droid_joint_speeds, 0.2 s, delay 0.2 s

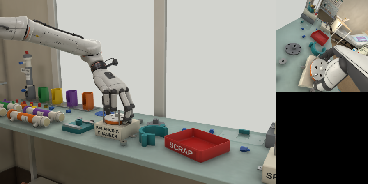R joints 24 20 88 -65 90 74, 543 -356 70, 0 0 -100, -39 -92 0, 95, tips 21 8 177, 34 125 178, 9 125 177, -14 57 94, -31 56 85. Torso joints 267. Camera -392 -882 375, 89 41 -19, 42 -91 -1

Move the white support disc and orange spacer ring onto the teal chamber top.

[0.00, -0.01, 0.00, 0.00, 0.01, -0.01, 0.43, 0.000, 0.036, -0.001, -0.001, -0.010, 0.000, 0.000, -0.014, 0.000, 0.000, 0.000, -0.010, 0.002, 0.005, -0.013, 0.000]
